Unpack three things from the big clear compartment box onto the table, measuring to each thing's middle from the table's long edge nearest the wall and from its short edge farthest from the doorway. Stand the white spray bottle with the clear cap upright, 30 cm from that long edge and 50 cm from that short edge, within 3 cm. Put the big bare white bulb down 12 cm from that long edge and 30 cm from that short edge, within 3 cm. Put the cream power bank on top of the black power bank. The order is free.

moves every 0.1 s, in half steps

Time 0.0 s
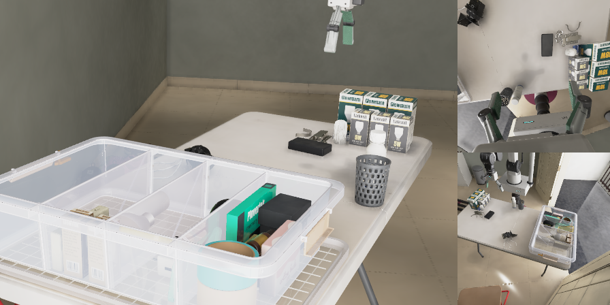C519 R569561638500600500544500590126e671446590

hold
B500504500
B500513500
B500527500
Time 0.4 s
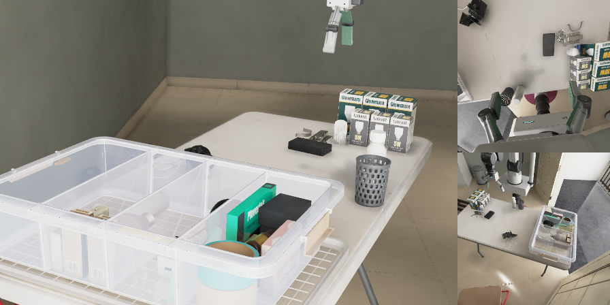C519 R567561635500600500544500590126e670446588

B500539500
B500549500
B500556500
B500561500
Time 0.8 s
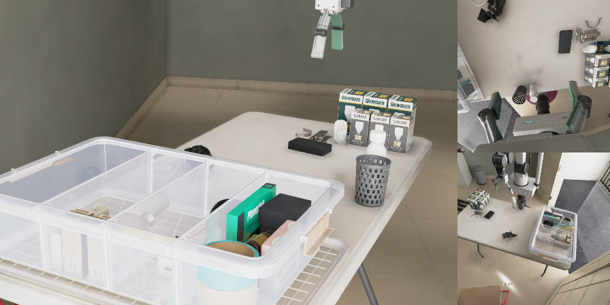C519 R557561615500600500544500590126e661446570

B500562500
B500559500
B500553500
B500546500
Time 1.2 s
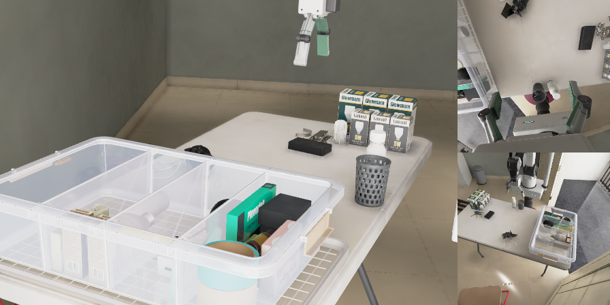C519 R546561592500600500544500590126e650446546

B500536500
B500524500
B500510500
hold
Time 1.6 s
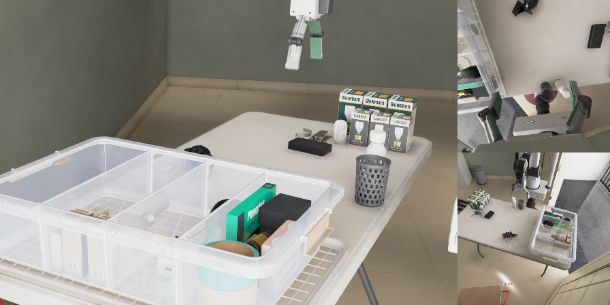C519 R542561584500600500544500590126e645446536

hold
hold
hold
hold
R492502494500496500460
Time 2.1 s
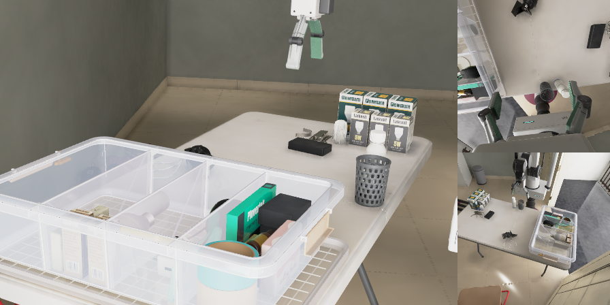C519 R542561585500600500544500590126e645446537

R481506484499490498460
R463510469497480500460
R445516455496470498460
R432520445496462498460
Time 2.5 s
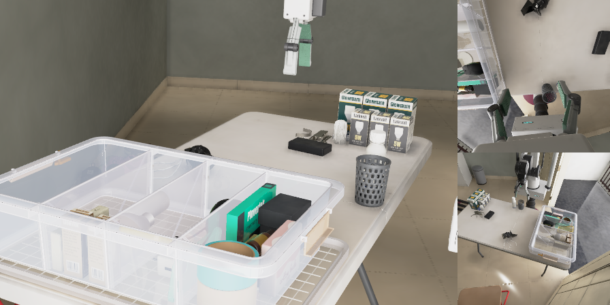C519 R537563580501600499534501594090e640446538

R422522438495456497460
R420524435495454497464
R418524433493454498500
R417524434493456498500
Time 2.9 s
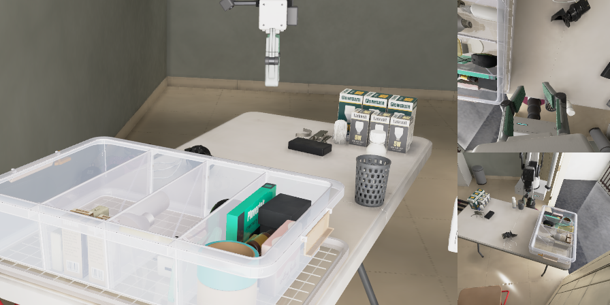C519 R523567569504600497507503600040e627448541

R418524436493456498500
R420526435493456498500
R420528435493454498500
R418528433493454498500
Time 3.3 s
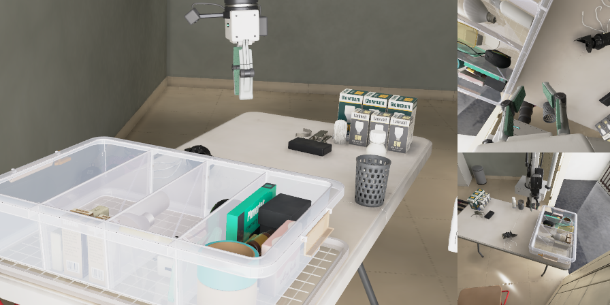C519 R508572557507600494480507598040e613452541

R418528433493454498500
R420528435493456498500
R420528435492456499500
R418528433492456499500
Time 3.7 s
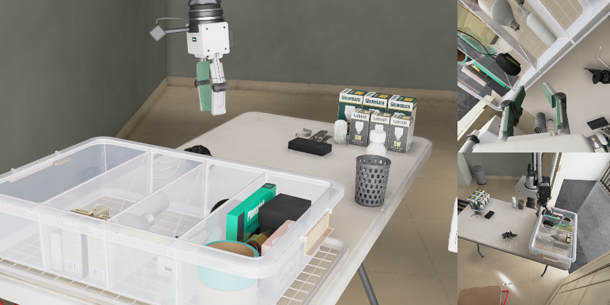C519 R494577545510599492453512588040e598458540

R418528433493456498500
R420530435493454498500
R420532435493454498500
R420532435492456499500
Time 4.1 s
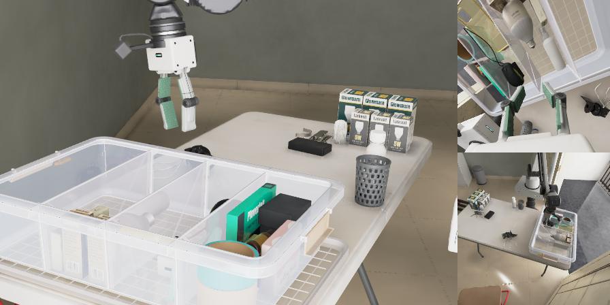C519 R479582533514599492431516571040e583467536

R420530435492456499500
R424530439493458498500
R432528445493462498500
R448522458494472500500
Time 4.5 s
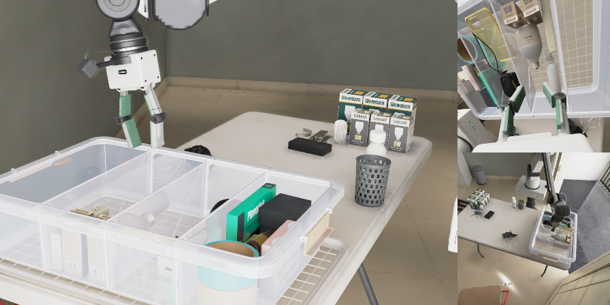C519 R465588522518598491415520549040e570478532

R465514472496480501500
R483506483
hold
hold
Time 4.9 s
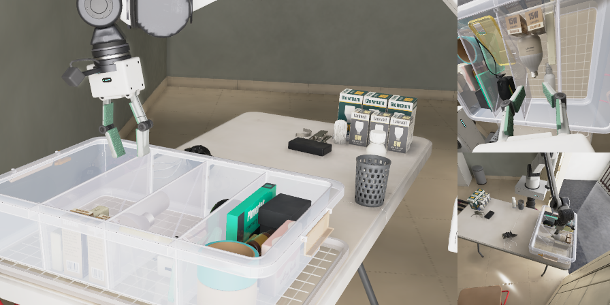C519 R461589518519598491411521541040e566482530

R500500500500500500500
hold
R501502502
R504510502499500498500
R511524501
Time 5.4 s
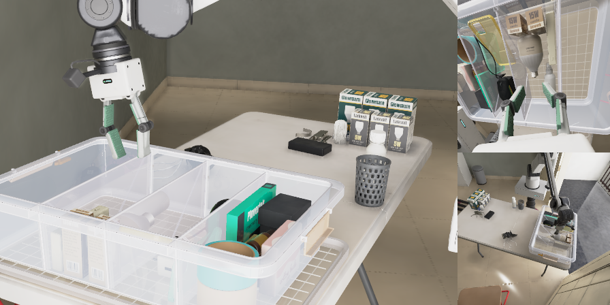C519 R461590518519598491411521541040e566482530

R520548501499498496500
R530570501498498494500
R527588501
R523596499499500496500
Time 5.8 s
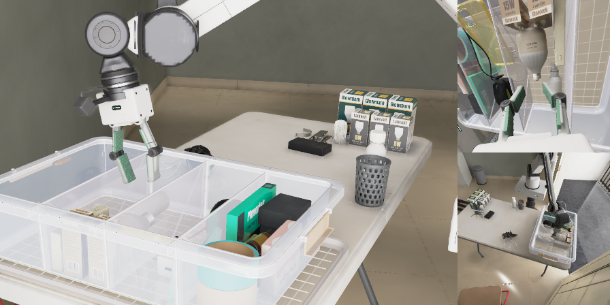C519 R466603518522597490412524540040e563485531

R516594497
R510588496
R506572498
R506558498
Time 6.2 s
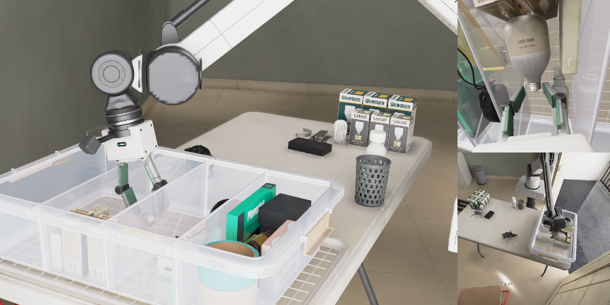C519 R468618518523597490412525540040e558491530

R503544497
R504534499
R502520499
hold
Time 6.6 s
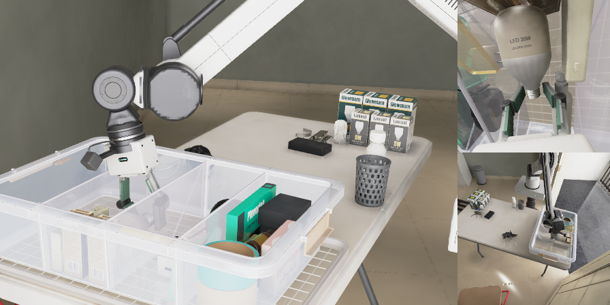C519 R468624517523597490412525540040e556495530

R500502500
hold
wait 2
R500500500500500500460
hold
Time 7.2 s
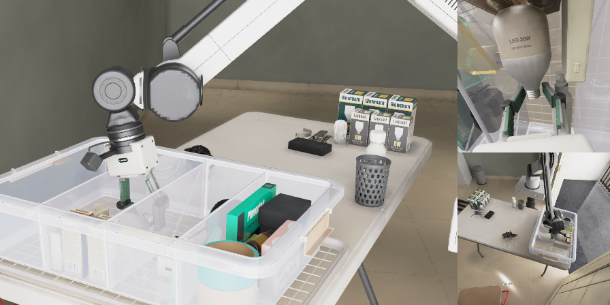C519 R468624518523597490412525540033e556495530

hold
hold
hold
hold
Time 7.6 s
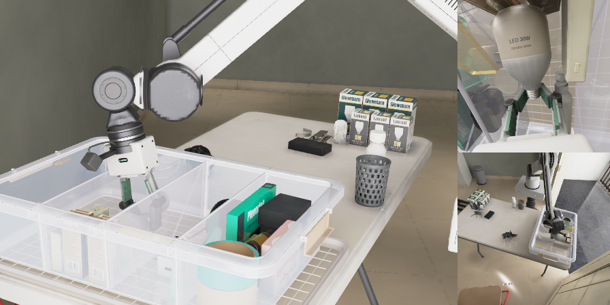C519 R468624518523597490412525540019e556495530

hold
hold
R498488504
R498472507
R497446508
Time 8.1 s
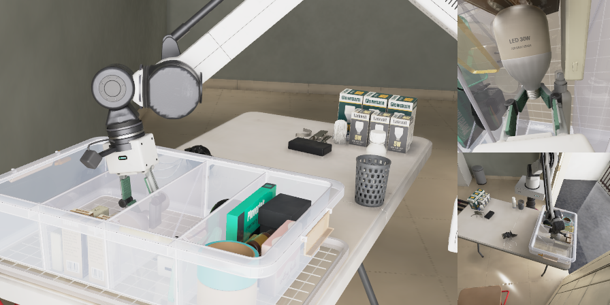C519 R468622518523597490412525540019e556494530

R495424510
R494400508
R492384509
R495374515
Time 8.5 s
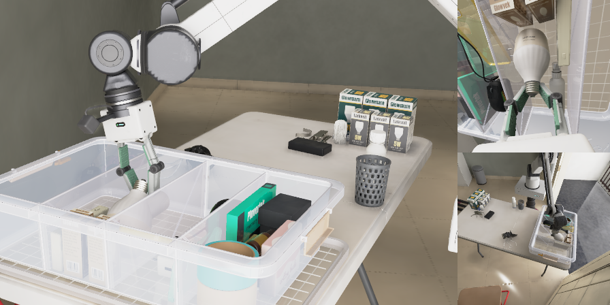C519 R467606520523597490412525540021e562486531

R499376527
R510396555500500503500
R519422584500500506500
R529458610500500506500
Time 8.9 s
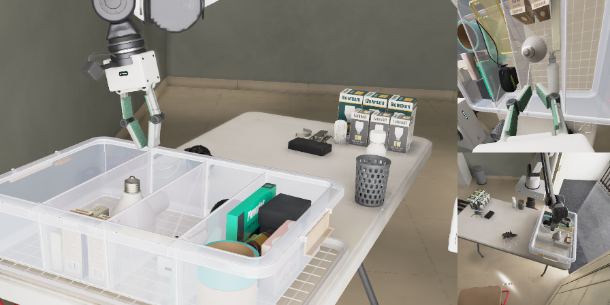C519 R467588526522597490412524540011e571477535

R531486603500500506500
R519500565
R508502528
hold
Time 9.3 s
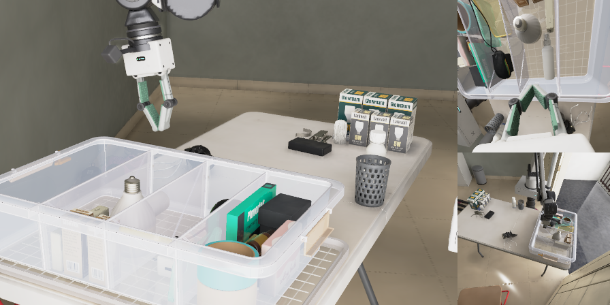C519 R472585542519598490411521540000e575473540

hold
R499500496500496500540
R497498487500490503540
R495498476500480506540
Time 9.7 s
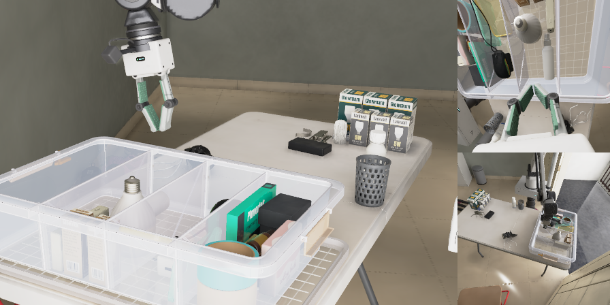C519 R471585541518598490410521538010e575473540

R491496465499470508534
R489498457499462508500
R488498452501458510500
R488498450499456511500
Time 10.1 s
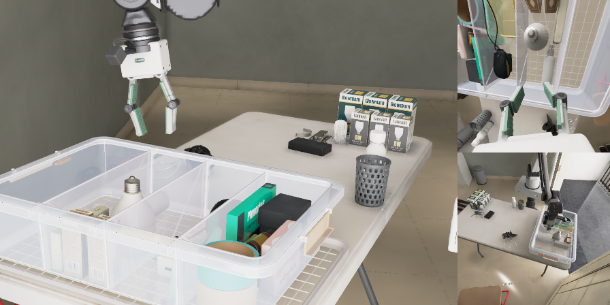C519 R470584534515599494403516518044e575473536

R487498448499456511500
R487500448499456511500
R487502448501456510500
R488504450501456510500
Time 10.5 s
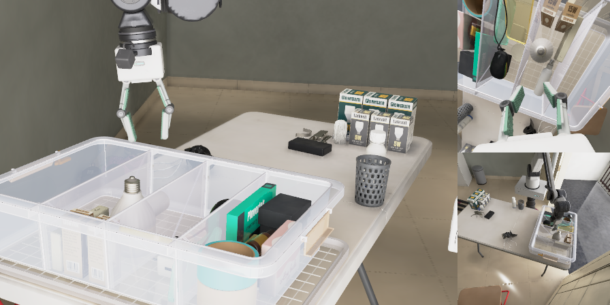C519 R467584525510599497401510491044e576472532

R488504450501454510500
R488506450501454510500
R488506450501456510500
R488508452499458508500
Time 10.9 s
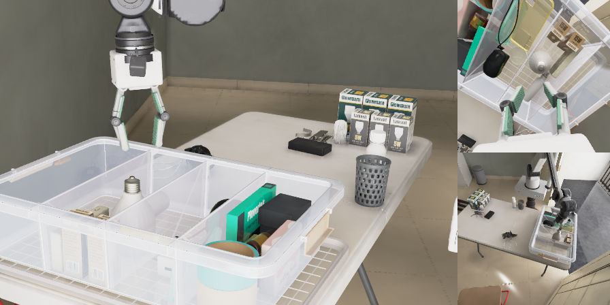C519 R465585516505600499407504463044e577472528

R489508457499462508500
R491506465501470507500
R493504477501480504500
R495502488500490503500
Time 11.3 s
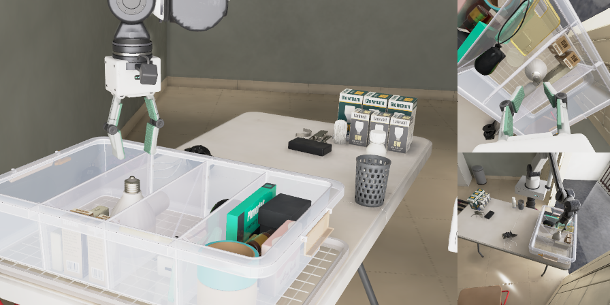C519 R464586509500600500416501446044e577472525

hold
hold
hold
R500508497
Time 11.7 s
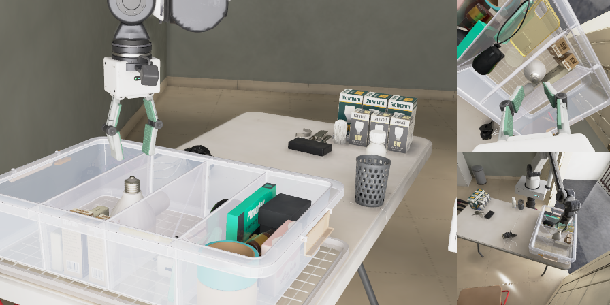C519 R463586509500600500417500444044e576472525

R499518496
R498538494
R499552496
R500558497
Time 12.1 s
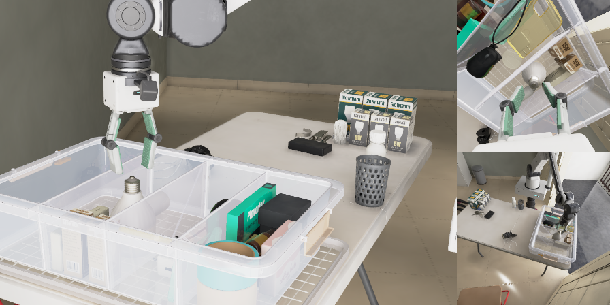C519 R463593508500600500417500445044e574475524

R500554497
R499544498
R500532500
hold
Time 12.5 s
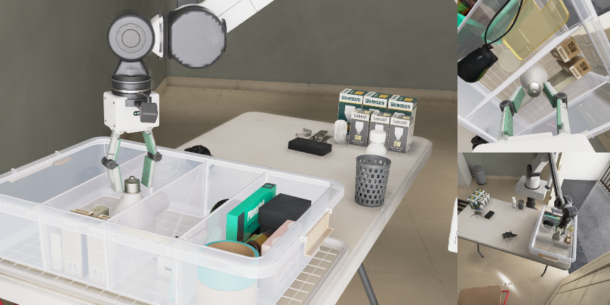C519 R463601507500600500417500445044e571478524

hold
R500502500
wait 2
R500500500500500500460
R500500500500500500460
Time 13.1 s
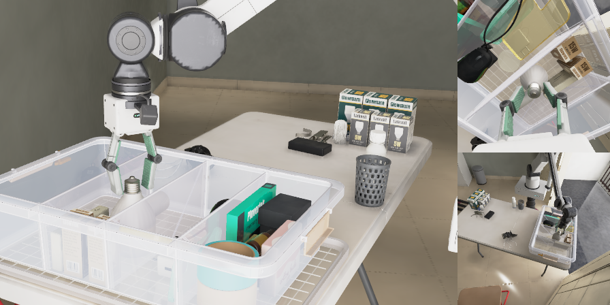C519 R463601507500600500417500445043e570478523

R500500500500500500460
R500500500500500500466
hold
hold
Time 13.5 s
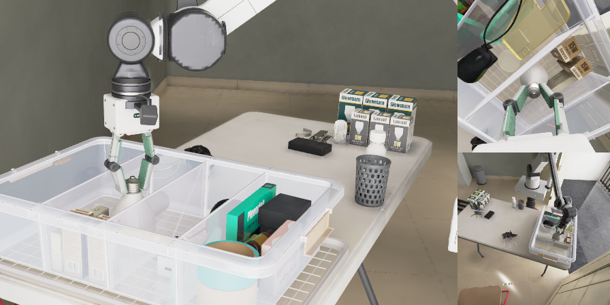C519 R463601507500600500417500445026e570478523

hold
hold
R498486501
R498470501
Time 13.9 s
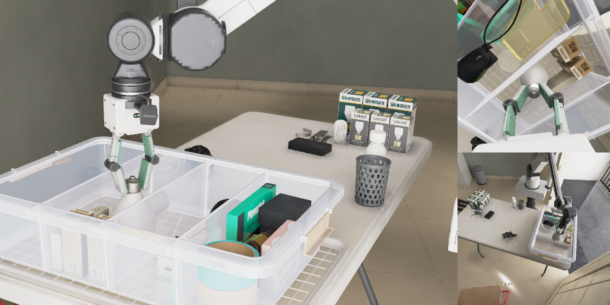C519 R463601507500600500417500445026e570478524

R500440503
R500412506
R501390507
R501378510
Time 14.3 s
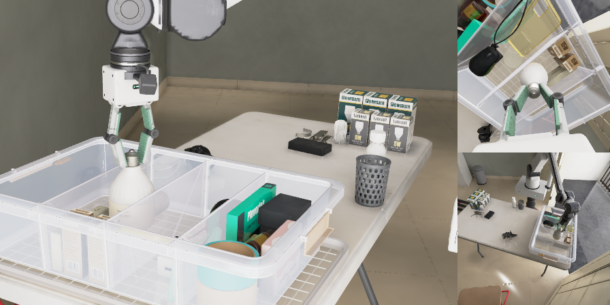C519 R463587508500600500417500445026e576473525

R504376517
R509380532
R517404562500502500500
R525434590
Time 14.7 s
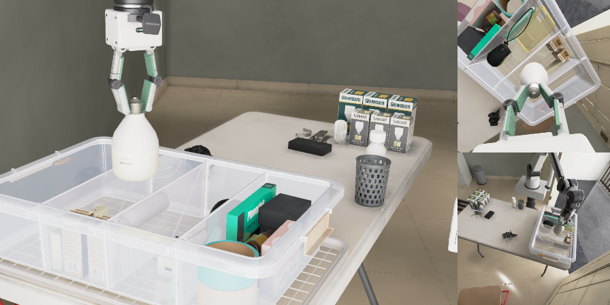C519 R464566514500600500417500445026e584466528

R530468611500504500500
R534492619500504500500
R537508622500504500500
R536512625
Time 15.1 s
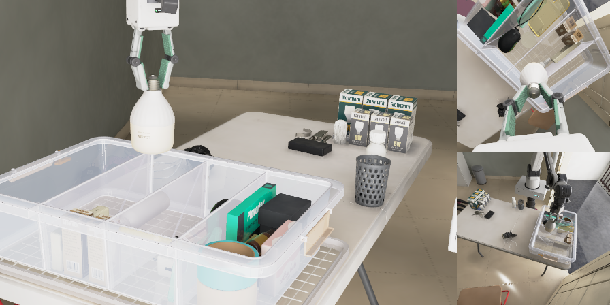C519 R470563534500600499415499447026e591462535

R536514625502504499500
R536512625
R536514625502504499500
R538512623
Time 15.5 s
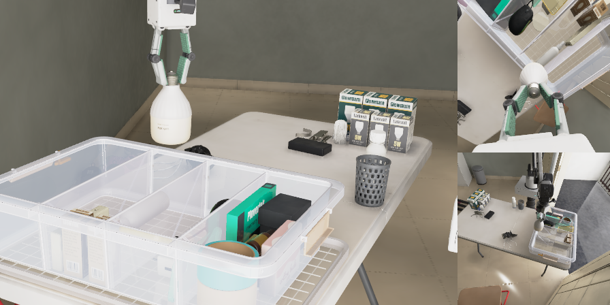C519 R476565557500600500414500448026e594460542

R538512623500504500500
R538512623
R536514625500504500500
R536514625
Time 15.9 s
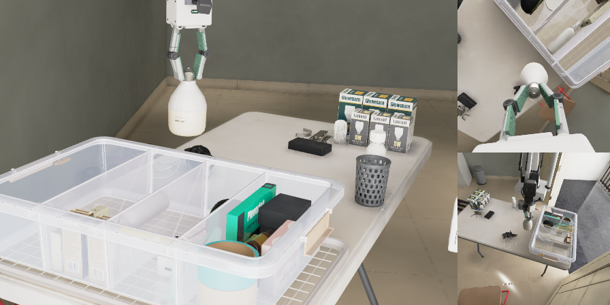C519 R483568579500600499413499450026e596460549

R535512623503504500500
R536512625503504500500
R536512625
R536514625502504499500
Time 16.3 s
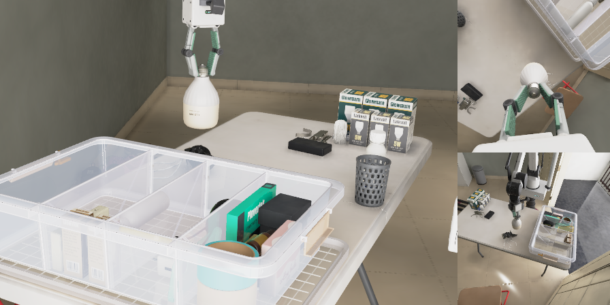C519 R489570601500600500412499452026e597460556

R536514625
R537512622500504500500
R538512623500504500500
R538512623
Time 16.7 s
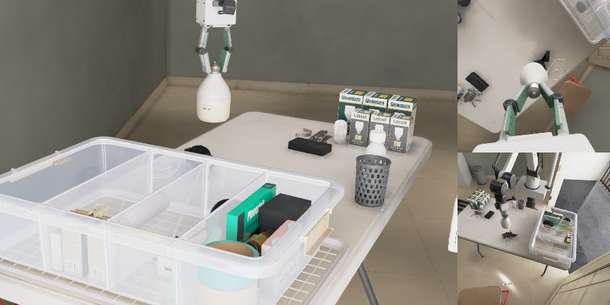C519 R495572621500600499411500454026e597463565

R536514625502504499500
R536514625
R535512623503504500500
R535512623501504502500
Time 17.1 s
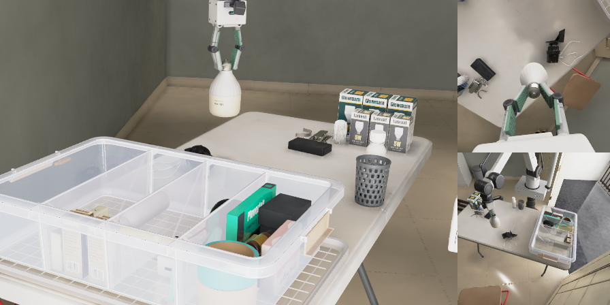C519 R502575646500600499410500456026e596467575

R536512625
R536514625500504500500
R536514625
R537516622502504499500
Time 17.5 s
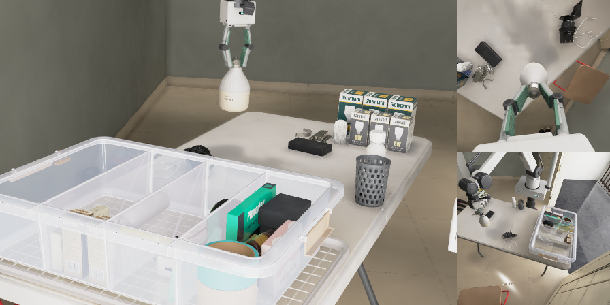C519 R509577668500600499409500458026e595474586

R536532615
R530548601503502500500
R523568575501502502500
R513578549
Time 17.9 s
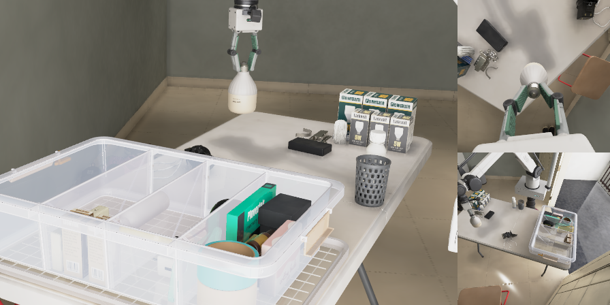C519 R514585687500600500409500459026e593482597

R507570523
R504552510
R501528502
hold
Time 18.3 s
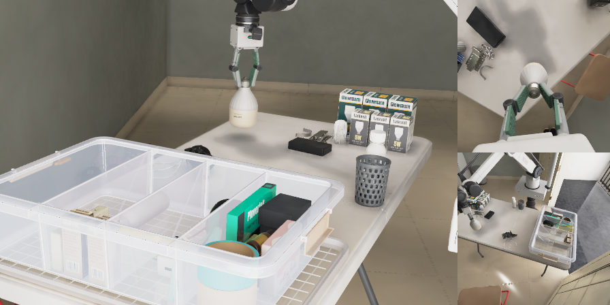C519 R515595690500600500409500460026e592487601

hold
hold
R500500500
R500502500
R500510500
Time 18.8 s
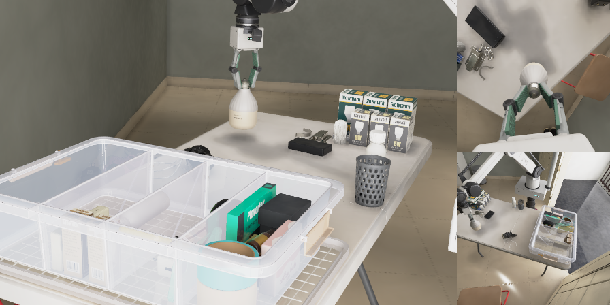C519 R515596690500600500409500460026e591487601

R500520500
R500530500502502499500
R500534500
R500530500
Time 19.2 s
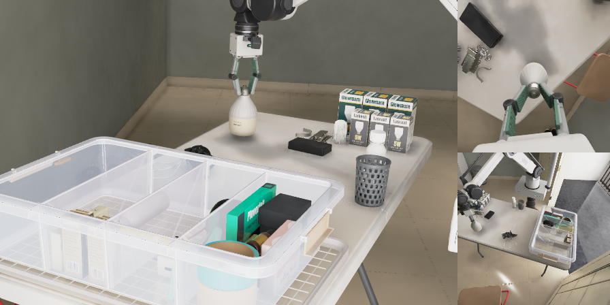C519 R515601690500600500408500460026e590489602

R501522502
hold
hold
hold
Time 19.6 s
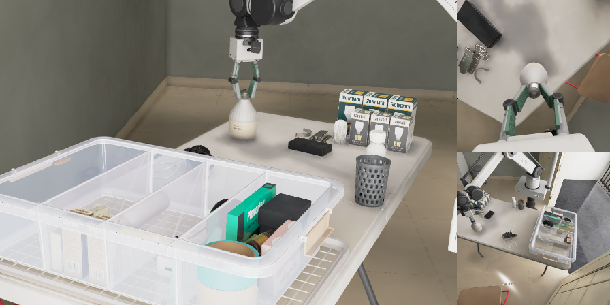C519 R515603690500600500408500460026e590490603

R500502500500500500518
hold
hold
hold
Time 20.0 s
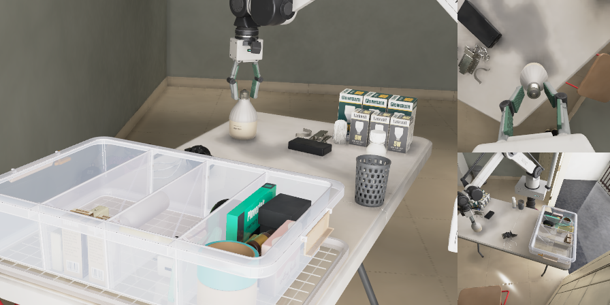C519 R515604690500600500408500460044e590490603

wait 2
R500486500
R500470500
R500444500
R500422497
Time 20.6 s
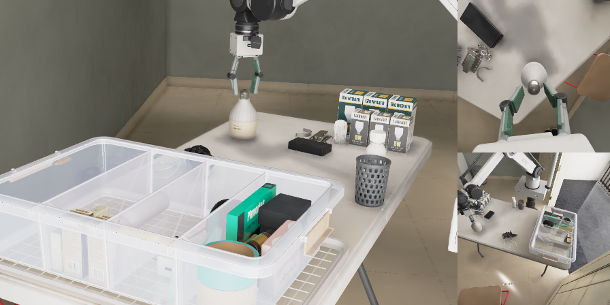C519 R515600690500600500408500460044e591489602

R497402487502502499500
R492396470504504499500
R480418438507510496500
R473448407512516495500
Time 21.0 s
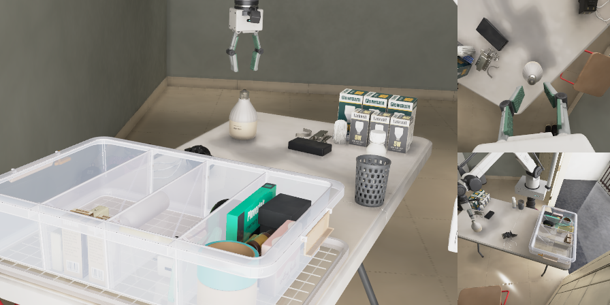C519 R514582685501600502407502463044e594480595

R467478386515520495500
R466494378515522495500
R466502376515524495500
R464506375515524493500
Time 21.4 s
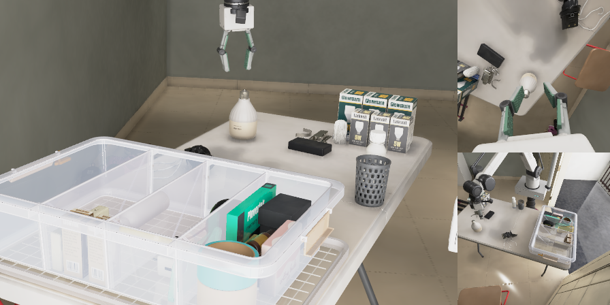C519 R508579664505599511403507476044e594471581

R464506375515524493500
R465506377515522495500
R465504377516522497500
R465504377514522498500
